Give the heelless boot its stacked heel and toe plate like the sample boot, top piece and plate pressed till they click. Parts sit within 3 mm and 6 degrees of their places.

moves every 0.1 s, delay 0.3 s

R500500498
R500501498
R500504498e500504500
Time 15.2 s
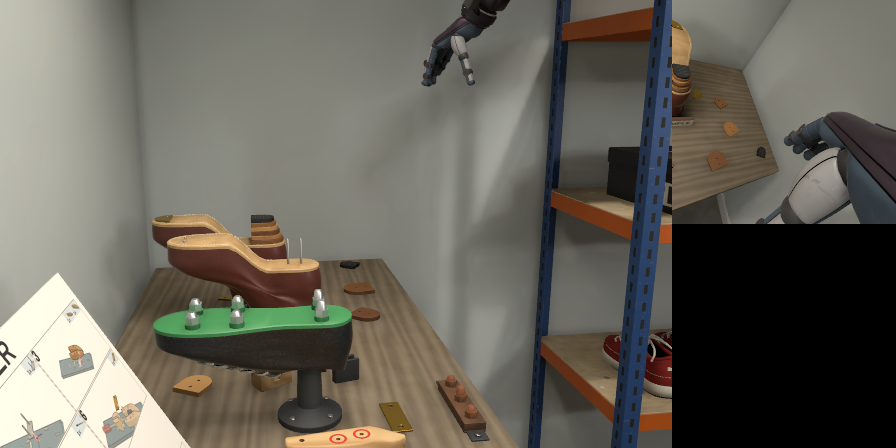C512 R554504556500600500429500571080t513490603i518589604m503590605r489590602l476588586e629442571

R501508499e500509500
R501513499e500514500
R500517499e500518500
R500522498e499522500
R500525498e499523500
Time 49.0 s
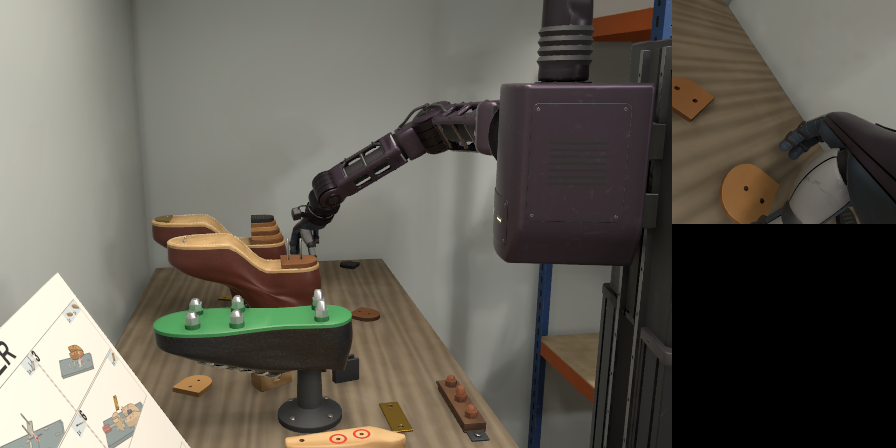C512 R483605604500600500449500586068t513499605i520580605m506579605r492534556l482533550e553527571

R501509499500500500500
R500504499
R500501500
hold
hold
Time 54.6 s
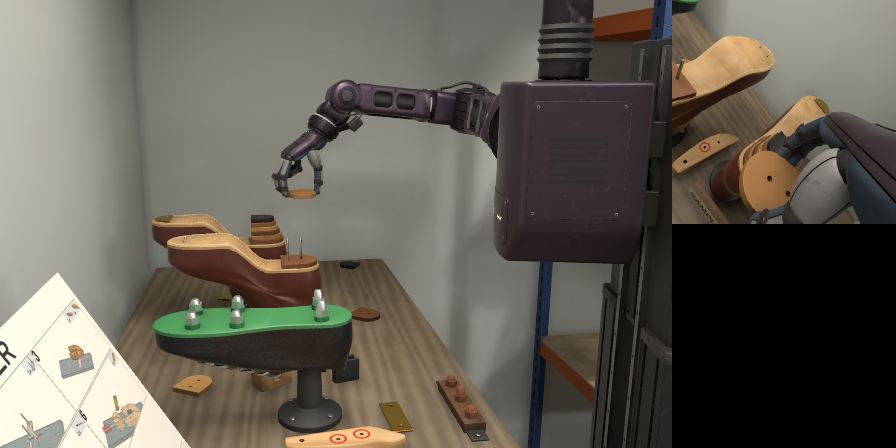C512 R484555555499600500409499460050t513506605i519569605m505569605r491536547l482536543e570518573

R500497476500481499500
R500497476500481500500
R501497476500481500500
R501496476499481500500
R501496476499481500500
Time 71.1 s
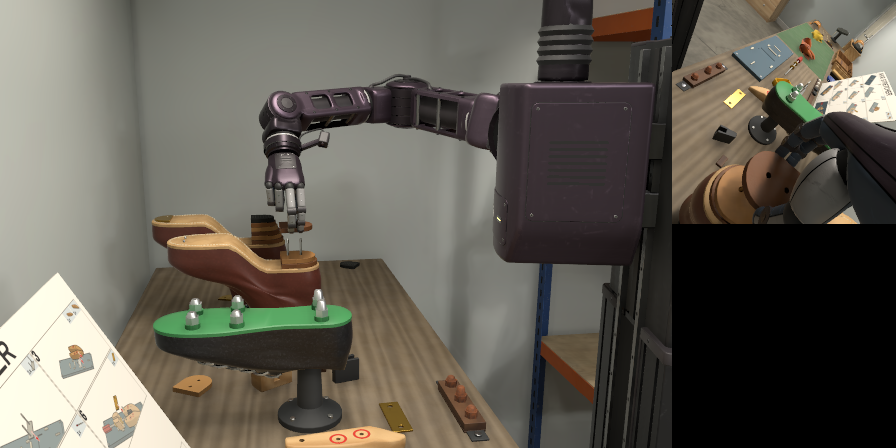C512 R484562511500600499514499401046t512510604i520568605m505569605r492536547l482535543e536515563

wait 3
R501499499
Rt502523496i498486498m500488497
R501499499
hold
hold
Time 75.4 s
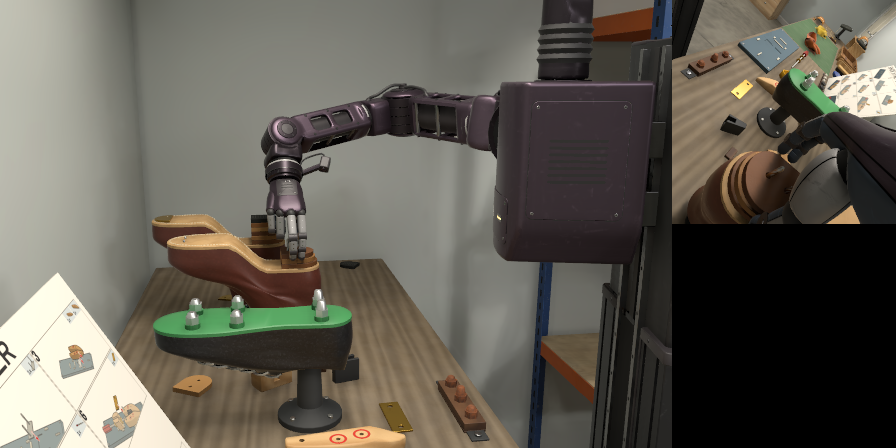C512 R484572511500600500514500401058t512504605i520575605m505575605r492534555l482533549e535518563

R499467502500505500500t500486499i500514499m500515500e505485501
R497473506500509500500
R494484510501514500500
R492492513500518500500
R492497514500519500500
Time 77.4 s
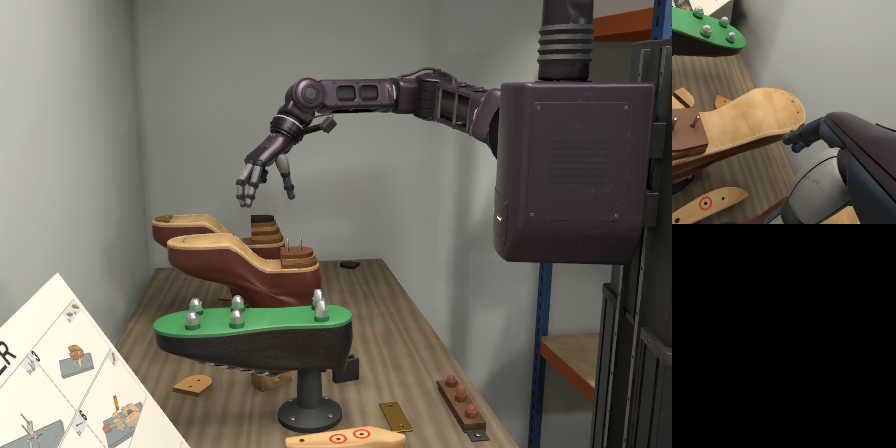C512 R470555535500600500422500438080t512490603i520589604m505590605r492534556l482533550e550511569

hold
hold
hold
B499503505
B498513518
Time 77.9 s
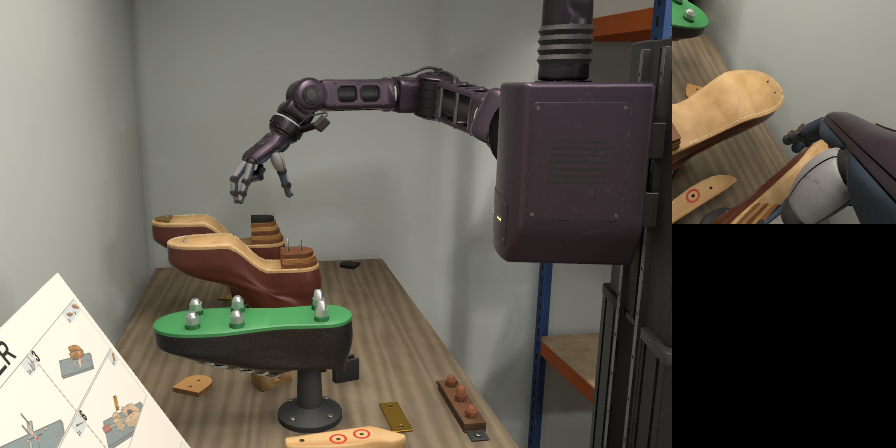C512 R468555539501600500412501452080t512490603i520589604m505590605r492534556l482533550e551511569

B495525536
B493535551
B491540558
B492540556
R502500502 B493534548
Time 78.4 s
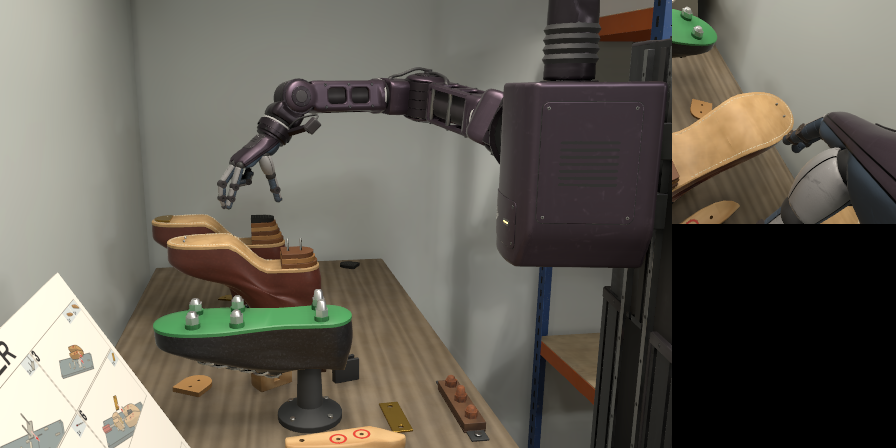C512 R463555523501600500416500446080t512490603i520589604m505590605r492534556l482533550e545511562

B495523534
B498509515
hold
hold
hold
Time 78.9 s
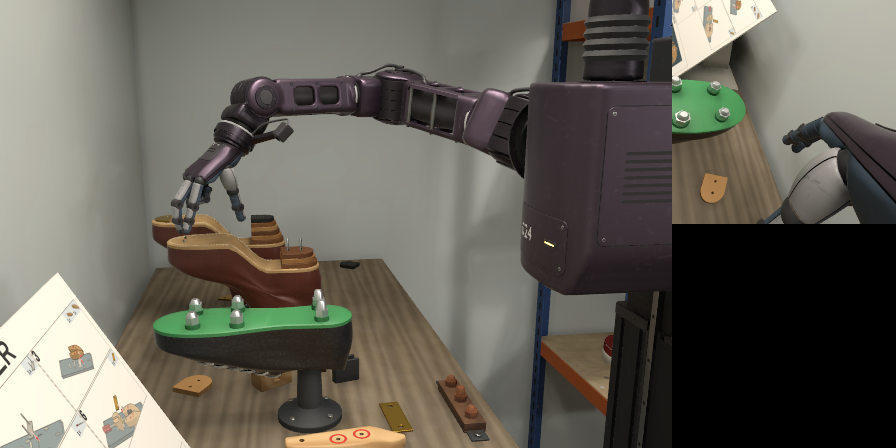C512 R455554482500600501427501432080t512490603i520589604m505590605r492534556l482533550e528511534

hold
hold
hold
hold
R499506498500501500500t500505501i500495501m500495500
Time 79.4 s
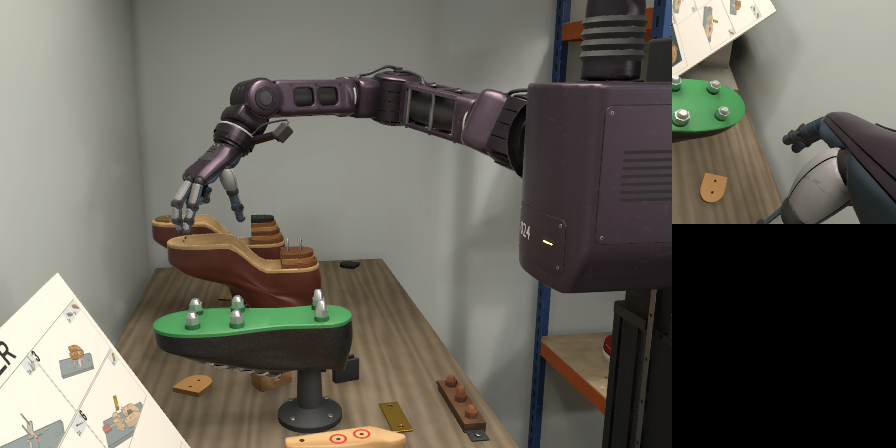C512 R455555484500600501427501432080t512490603i520589604m505590605r492534556l482533550e528511533

R498513495500503500500t500509501
R496524492500506500500i500494500m500495500
R494533490500509500500i500495500m500495500
R492542488500511500500t500501500i500499500m500499500
R492546487500512501500t500508501i500497501m500496501r500500499
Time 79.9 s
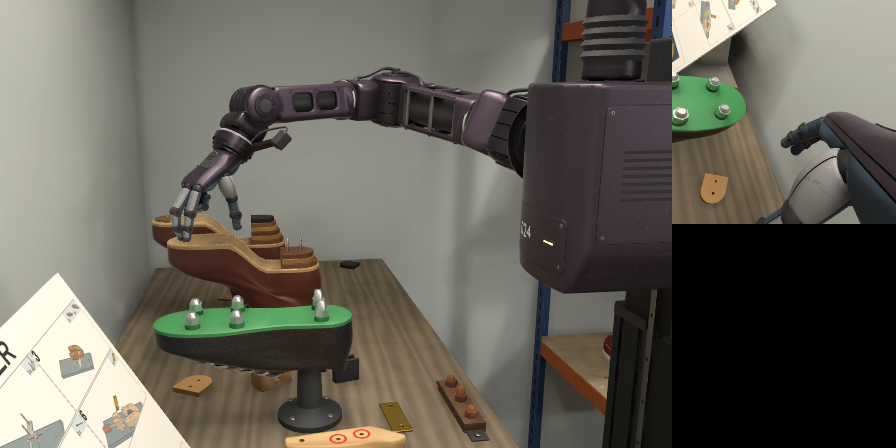C512 R454558483501600500425501434075t513496604i520584605m505585605r492534556l482533550e527512533

R492547487500512501500t500501500i500499500m500497500r499500500e482510488
R492547487500512501500t500499500e482511487
R492544487500512501500e482514486
R493539489500510501500
R494528492500508501500r501500500
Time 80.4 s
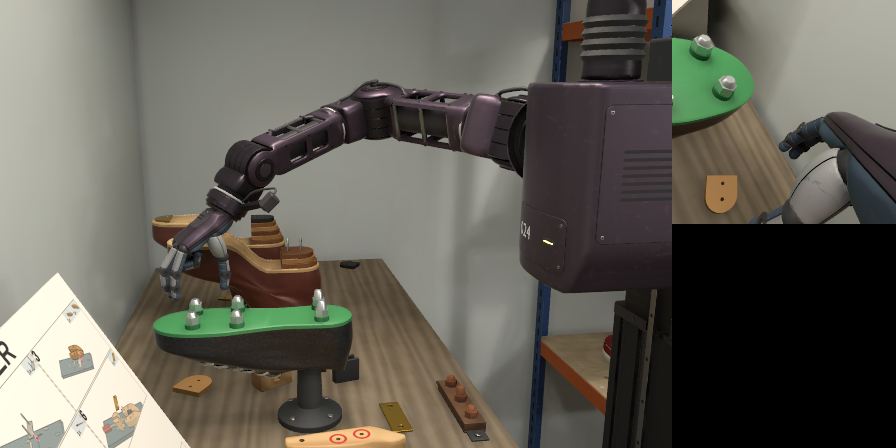C512 R449581477501600500413501451065t513502605i519579606m505580605r491533555l482533550e520516529

R497517495500505500500
R499508497500503500500
hold
hold
hold
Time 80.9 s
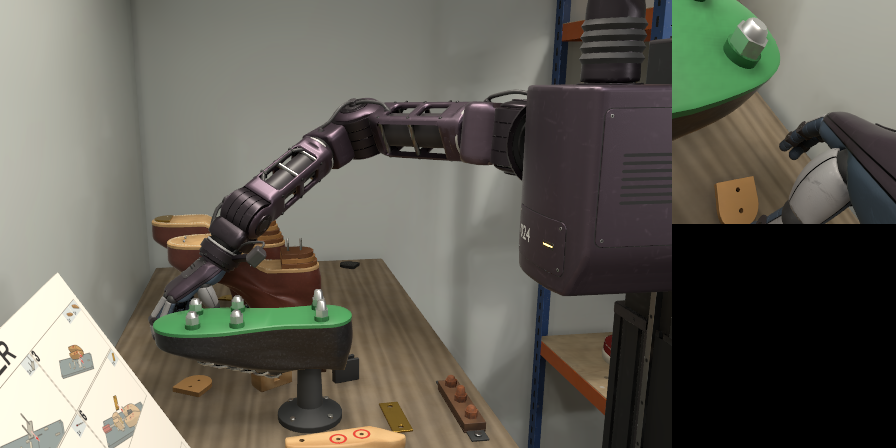C512 R446597473500600500407500463067t512499605i519580605m505579605r492533556l482533550e513523523

R501504499
R501510499
R501518500
R501525500
R501528500
R501526499500500501500
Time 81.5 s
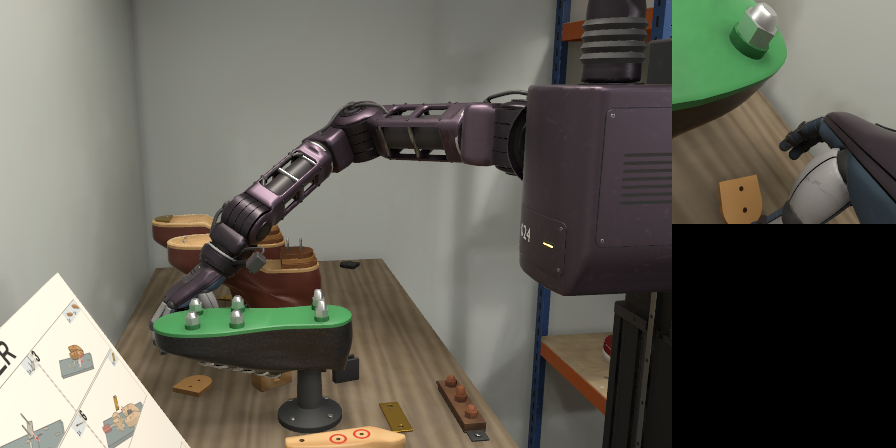C512 R446599473500600500407500464067t512499605i519580605m505579605r492534556l482533550e512525522

R501521499
R501515499
R501509500
R501504500
hold
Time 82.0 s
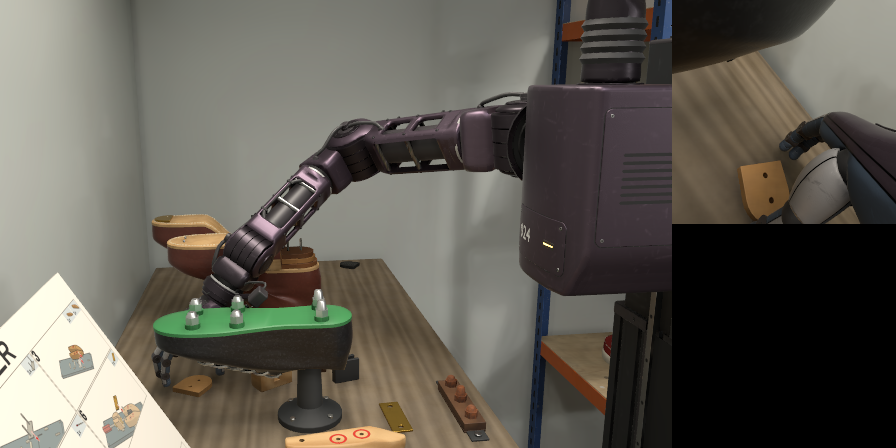C512 R446612473500600500407500464067t512499605i519580605m505579605r492534556l482533550e511533520

R500500499
Rt500505500i500494500m500494500
Rt500511500i500488500m500488500
Rt500511500i500488500m500488500
Rt500511500i500490500m500489500
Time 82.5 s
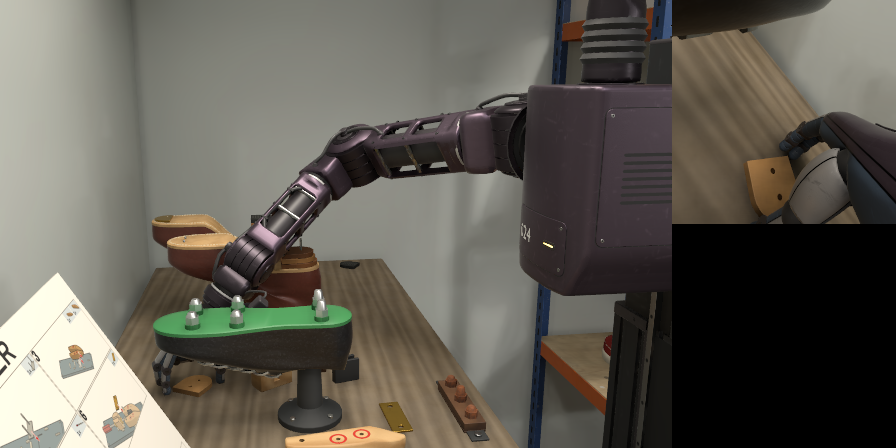C512 R446615473499600500407500464067t512499605i519579605m505579605r492534556l482533550e510534519

Rt500503500i500499500m500499500
Rt501512499i500497499m500496499r500500498l500500499
Rt502521497i499493499m500492498l500500498
Rt502523497i499490499m500490498r500500497
Rt501524497i499487499m500487498l501500498
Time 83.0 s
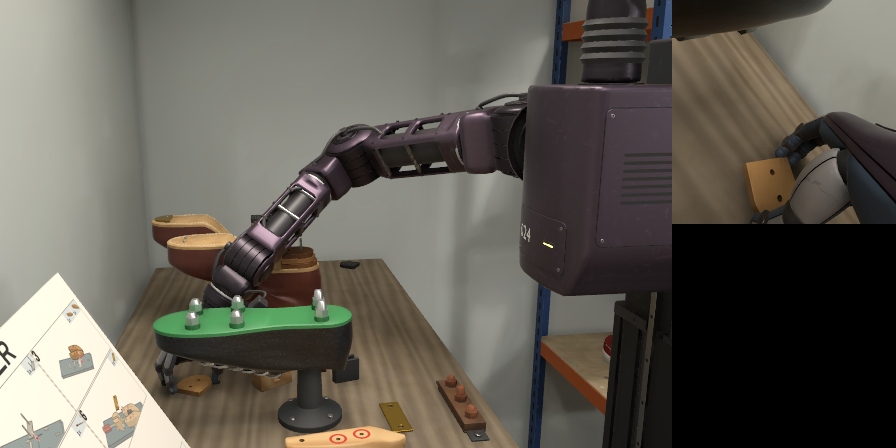C512 R446614473499600500407499464051t512506605i520569606m505570605r492533556l482533550e510534519

Rt501523496i498486498m500486497r500500498l501501498
Rr500500498
Ri497488498r500500498l500500498
hold
Rt501524496i498489499r499500498l500500498
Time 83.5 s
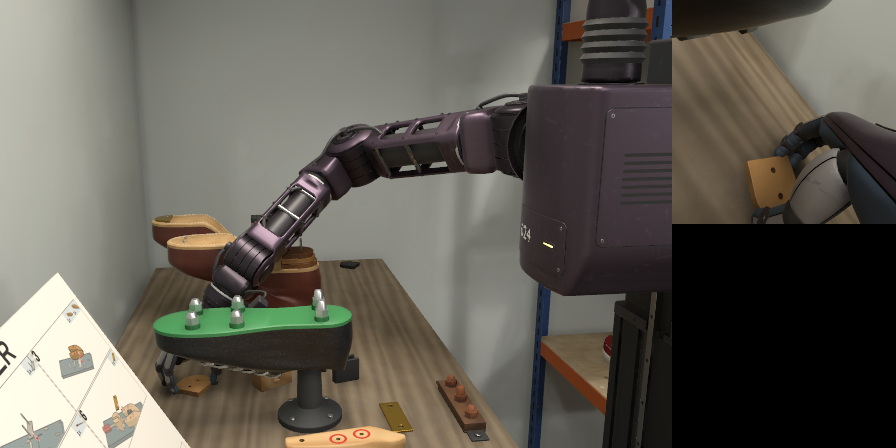C512 R446614473500600500407500464047t513509605i521568605m504569605r492533552l483533547e510534519

R501499499
R501497499
R501489499r500501498l500501499e501491502
R501478500e501484504
R501465500
R501454500
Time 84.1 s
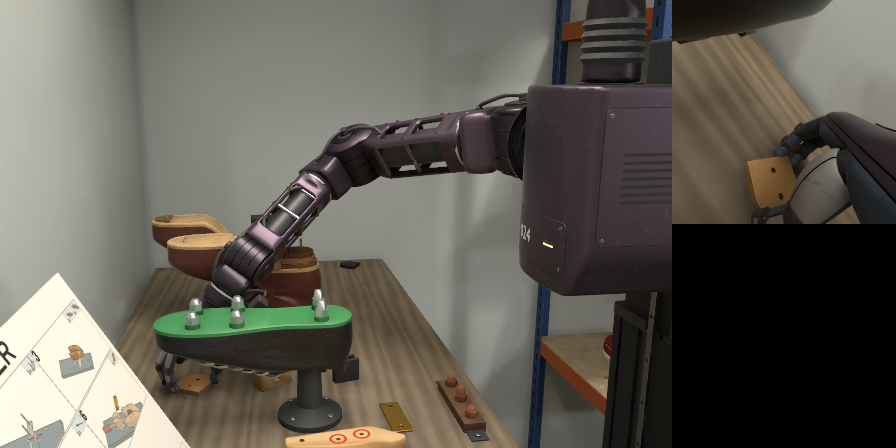C512 R446614473500600500407500464046t513509604i521568605m504568605r492533549l482533544e510534519

R501446499
R501444499
R502444498i497488498m502488497r500501499l500501499e510472508
R503446497500501500500
R507451494500504500500
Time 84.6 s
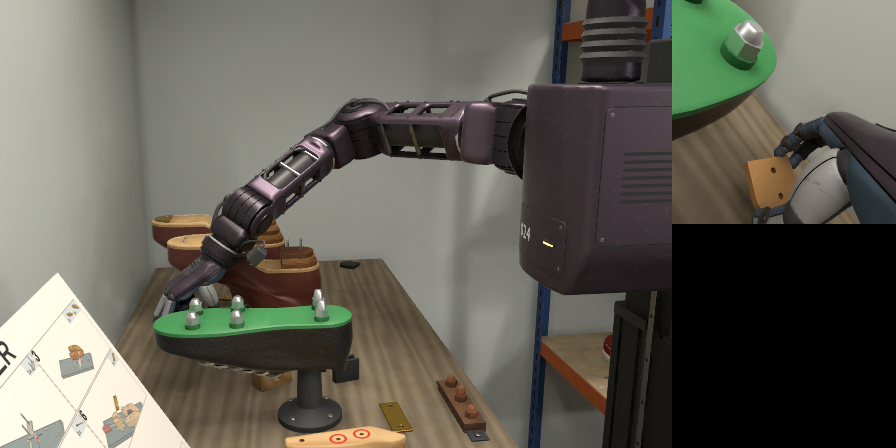C512 R446593473499600500407499464046t513509604i521568605m504568605r492534548l482534543e513523523

R513460490500508499500
R520470485500513499500
R525477480500517500500
R528481478500518500500
R529482477500519500500e492484489
